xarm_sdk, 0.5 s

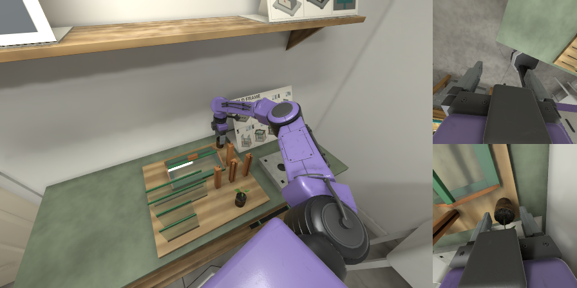R 607 -443 86, 0 0 -100, 95 -30 0, 63. L 401 440 380, 0 0 -100, 0 -100 0, 94. Base. Head -37 46. Camera 116 -49 686, 56 -42 -72, -60 -80 0
right.set_servo_cartesian([607.1, -442.8, 85.7, 179.9, 0.0, 72.4])
right.set_gripper_position(569)
left.set_servo_cartesian([400.9, 440.5, 380.0, -180.0, 0.0, 0.0])
left.set_gripper_position(850)
base.move(0.0, 0.0, 0.0)
head.move(-36.9, 45.8)

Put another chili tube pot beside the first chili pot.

right.set_servo_cartesian([606.7, -443.3, 69.8, 179.6, 0.0, 72.4])
left.set_servo_cartesian([400.3, 440.6, 379.9, -180.0, 0.0, 0.0])
